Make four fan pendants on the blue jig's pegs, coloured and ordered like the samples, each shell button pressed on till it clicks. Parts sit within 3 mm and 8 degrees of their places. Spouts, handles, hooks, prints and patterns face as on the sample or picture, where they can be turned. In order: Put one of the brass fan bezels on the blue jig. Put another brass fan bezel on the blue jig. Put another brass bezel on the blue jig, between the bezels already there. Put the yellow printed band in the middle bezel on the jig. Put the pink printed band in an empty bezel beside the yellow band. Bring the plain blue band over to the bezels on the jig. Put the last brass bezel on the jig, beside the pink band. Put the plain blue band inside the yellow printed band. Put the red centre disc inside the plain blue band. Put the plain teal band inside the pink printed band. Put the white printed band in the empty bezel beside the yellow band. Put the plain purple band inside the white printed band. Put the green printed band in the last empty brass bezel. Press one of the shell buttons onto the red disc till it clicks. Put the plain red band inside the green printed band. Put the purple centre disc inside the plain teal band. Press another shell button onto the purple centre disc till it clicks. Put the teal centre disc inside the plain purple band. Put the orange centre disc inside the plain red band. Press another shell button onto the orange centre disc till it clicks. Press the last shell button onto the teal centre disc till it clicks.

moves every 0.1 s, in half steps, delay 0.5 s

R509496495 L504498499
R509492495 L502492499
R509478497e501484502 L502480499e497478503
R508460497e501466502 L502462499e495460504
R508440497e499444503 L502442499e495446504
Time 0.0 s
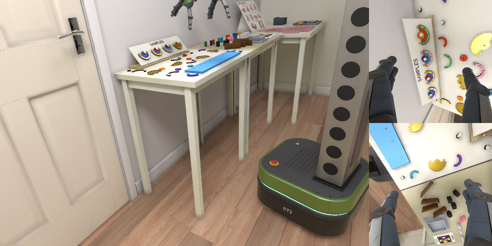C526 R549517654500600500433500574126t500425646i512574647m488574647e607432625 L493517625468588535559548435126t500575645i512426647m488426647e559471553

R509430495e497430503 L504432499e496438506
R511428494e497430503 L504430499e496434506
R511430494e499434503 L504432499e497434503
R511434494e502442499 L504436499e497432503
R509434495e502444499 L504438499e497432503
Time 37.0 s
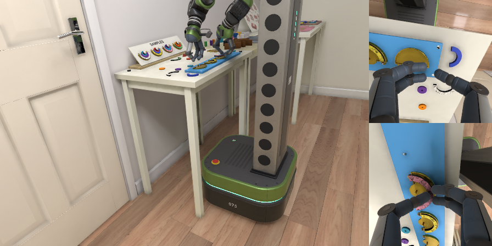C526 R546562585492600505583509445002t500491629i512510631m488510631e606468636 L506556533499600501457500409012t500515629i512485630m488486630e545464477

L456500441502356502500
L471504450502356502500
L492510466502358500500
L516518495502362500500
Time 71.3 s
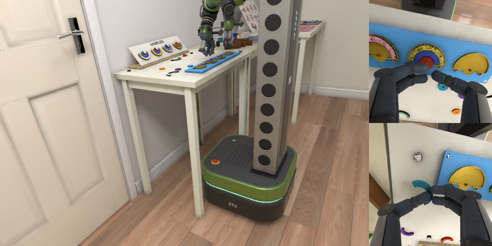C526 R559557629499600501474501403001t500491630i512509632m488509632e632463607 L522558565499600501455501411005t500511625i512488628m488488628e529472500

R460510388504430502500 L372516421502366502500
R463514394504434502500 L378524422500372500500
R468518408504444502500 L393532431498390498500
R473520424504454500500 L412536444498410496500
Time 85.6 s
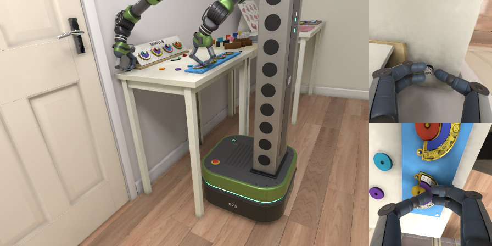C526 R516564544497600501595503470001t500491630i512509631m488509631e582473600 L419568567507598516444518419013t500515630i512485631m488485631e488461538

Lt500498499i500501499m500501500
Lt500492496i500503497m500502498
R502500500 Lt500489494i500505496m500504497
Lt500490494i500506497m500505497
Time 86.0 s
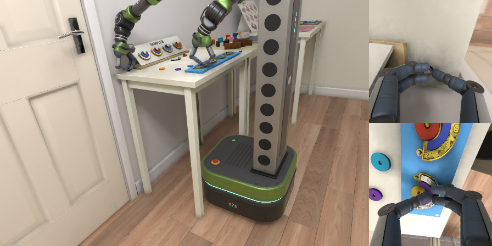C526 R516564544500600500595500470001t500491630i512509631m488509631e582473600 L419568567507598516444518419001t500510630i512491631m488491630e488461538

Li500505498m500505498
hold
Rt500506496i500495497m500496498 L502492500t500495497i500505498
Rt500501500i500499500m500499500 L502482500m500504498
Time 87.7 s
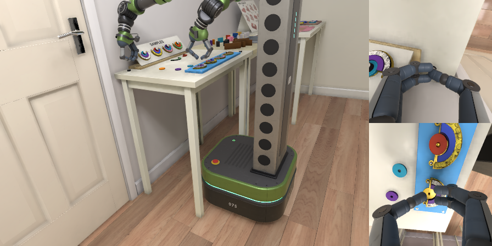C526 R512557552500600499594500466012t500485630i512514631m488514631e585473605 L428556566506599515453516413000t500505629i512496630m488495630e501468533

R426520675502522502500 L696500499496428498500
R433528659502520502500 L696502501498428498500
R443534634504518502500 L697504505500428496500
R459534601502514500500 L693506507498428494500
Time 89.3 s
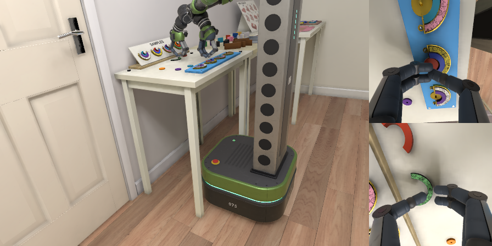C526 R485565614500600500581500441013t500485630i512514631m488514631e578473609 L524560567499600501569501428000t500504629i512496631m488495631e533472502

hold
hold
L500500500
hold
hold
L502500500
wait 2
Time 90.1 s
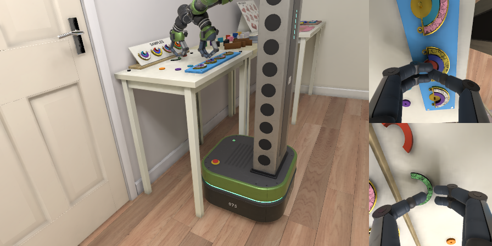C526 R485565614500600500581500441013t500485630i512514631m488514631e578473609 L525561567500600500570500428000t500504629i512496631m488495631e533472502

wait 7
R502506500500502500500
R502512500
R502516498
R502516498500502500500
R502514498
R502510500
R502508500
hold
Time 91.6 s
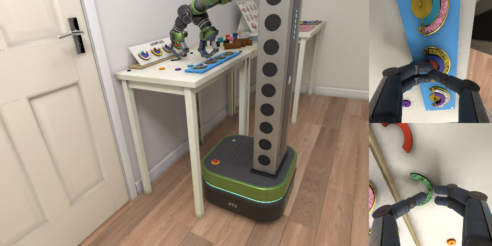C526 R485565614500600500580500441013t500485630i512514631m488514631e577473609 L525561567500600500570500428000t500504629i512496631m488495631e533473503

hold
Rt500505500i500496500m500496500
Ri500495500m500495500
Rt500505500i500495500m500495500
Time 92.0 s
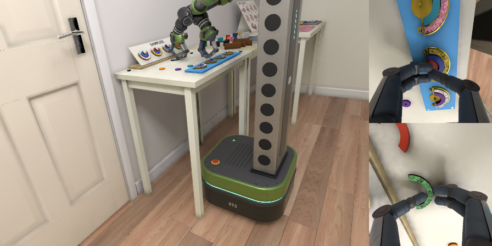C526 R485568614500600500580500440013t500485630i512514631m488514631e576473608 L525561567500600500570500428000t500504629i512496631m488495631e533473502

Rt500505500i500495500m500495500
Rt500501500i500495500m500498500
Rt500504497i500498498m500498498
Ri500498497m500497497
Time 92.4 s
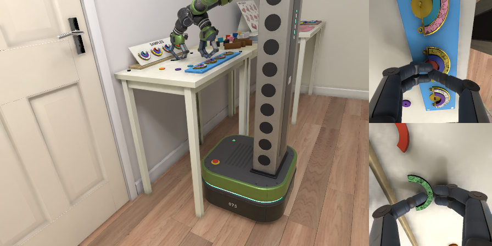C526 R485568614500600500580500440011t500486630i512514631m488513631e575473608 L525561567500600500570500428000t500504629i512496631m488495631e533473502

Rm500498498
Rt500504498i500497498m500497498
Ri500496498m500496498
hold
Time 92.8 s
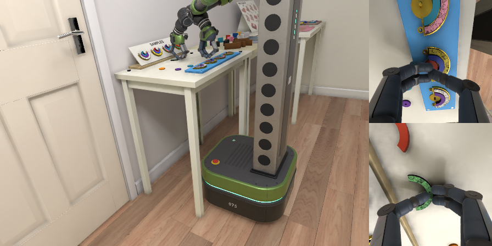C526 R485568614500600500580500440003t500490631i512509632m488509631e575473608 L525561567500600500570500428000t500504629i512496631m488495631e533472503

Rt500505497i500495498m500495498
hold
hold
Rt500507496i500494497m500494497
hold
hold
Rt500508495i500493496m500493496
hold
Rt500509494i500492496m500492496
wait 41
Rt500510494m500491495
hold
hold
hold
hold
hold
hold
hold
hold
hold
R502486500 L502494498
R502474498 L502490498504500502500t500505501i500496501m500496501
R506458498 L498484498506502502500t500516502i500488501m500488501
R516450497 L488480497510506503500t500525501i500477500m500477500
R540448495 L464474494512514505500t500520500i500481500m500481500
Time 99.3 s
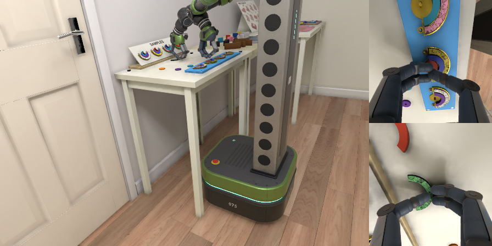C526 R485568614500600500580500440002t500491629i512509631m488509631e575473608 L525561567500600500570500428000t500504629i512496631m488495631e533473503

R570452493500498502500 L433472489515524507500t500515499i500483499m500483499
R609462488502498502500 L395470487513540511500
R643472484502496504500 L361470486507552516500
R669482480504496504500 L334472483499562516500
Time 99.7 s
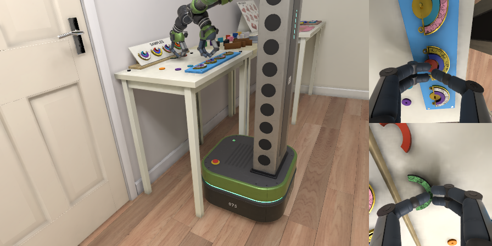C526 R485565614500600500580500440002t500490629i512509631m488509631e577473609 L524559567500600502569502428008t500514630i512489631m488489631e533472501

R685492481504496506500 L316476483493568515500i500499500m500499500
R691498479504496506500 L308482481489572511500
R691504479502496506500 L304486481486572507500
R677510482502494504500 L315492485486568505500
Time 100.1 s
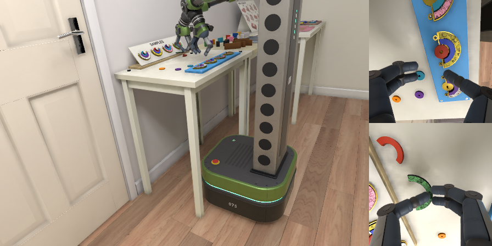C526 R496557613499600501580501441002t500490629i512509631m488509631e589474609 L513555566497599510558510419046t500533630i512469631m488469631e536472499

R659514485502496504500 L327496486488564503500
R637516487502496504500 L335504489490560501500
R618520490 L335512493492560501500
R594522492 L329520498494562500500
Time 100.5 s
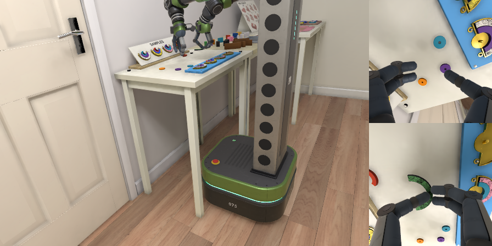C526 R524556609496600503581505442002t500490629i512509631m488509631e615470615 L485552564495599511525512404048t500533630i512468630m488468630e536473507

R566522495500498502500 L324532504496564500500
R542518497 L326542510498564502500
L347550517500558502500
L379550520500548504500
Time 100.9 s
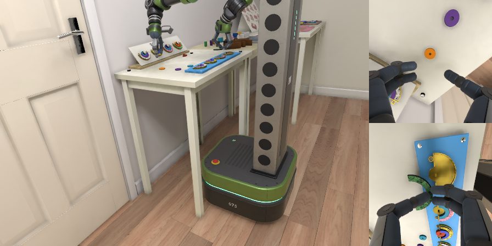C526 R549558607494600504583508444002t500490629i512509631m488509631e629461634 L459552562497600507491507401048t500533630i512468630m488468630e526473519

L419542518502532504500
L455530515502520504500
L479518509
hold
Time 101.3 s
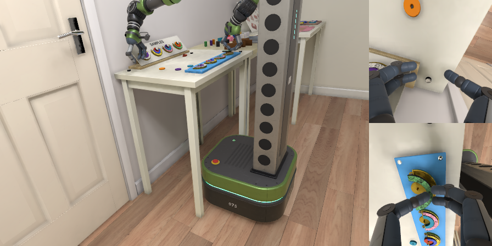C526 R559561606492600504583509445002t500490629i512509631m488509631e618458652 L432557563500600505459505409048t500533630i512468630m488468630e509470530

R502500498 L498504506
hold
Lm500499501
hold
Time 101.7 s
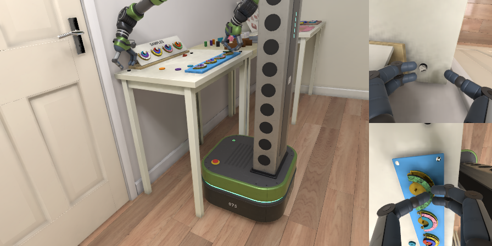C526 R560562606492600505583509445002t500490629i512509631m488509631e616458654 L419564565501600506444505418048t500533630i512468630m488468630e494464538

R502502500
R502506502502500502500 L502506504498496502500m500499500
R502512502504498502500 L500512504498494502500
R502514502 L500516504500494504500
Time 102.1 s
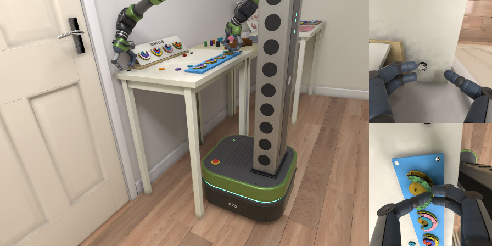C526 R560562606492600504583509445002t500490629i512509631m488509631e616458653 L418564565500600507442506418048t500533630i512468630m488469630e492463539

R502512500 L500516504
R504508498 L502514502500496502500
R508506495500500498500 L502510502t500495500i500505500m500505499
R506504496496500494500 L502508502
R504502498493500490500 Lt500495500i500505500
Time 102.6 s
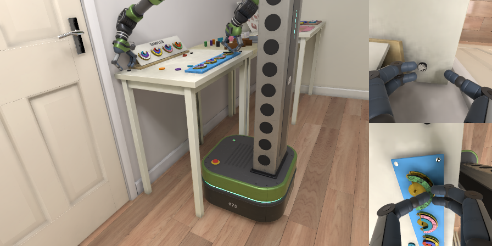C526 R560563606492600506583510446002t500490629i512509631m488509631e615458654 L418566566500600507444505417048t500533630i512468630m488468631e491462539

R502502500493502488500 L502500502498500502500t500495500i500505500m500505500
R502500500493500490500 Lt500495500i500505500m500505500
L504498498t500495500i500505500m500505500
R500500500 Lt500495500i500505500m500505500
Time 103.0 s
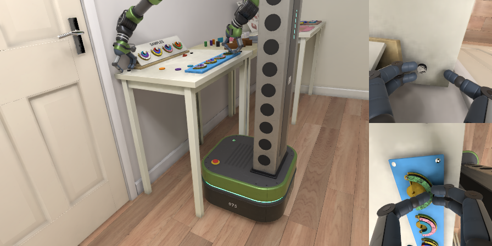C526 R560564606492599506584510446002t500490629i512509631m488509631e613459653 L418568566499600508445506416044t500531630i512470630m488470631e488461541

Lt500495500i500505500m500505500
Lt500495500i500505500m500505500
Lt500495500i500505500m500505500
Lt500495500i500505500m500505500
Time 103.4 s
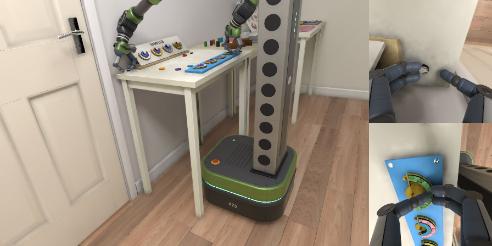C526 R561565606498600502584503445002t500490629i512509631m488509631e620459649 L418568567498600507445505416032t500525630i512477630m488475630e488460542

Lt500495500i500505500m500505500
Lt500495500i500505500m500505500
L502498498t500495500i500505500m500505500
R504502496 L502498496t500499500i500505500m500500501
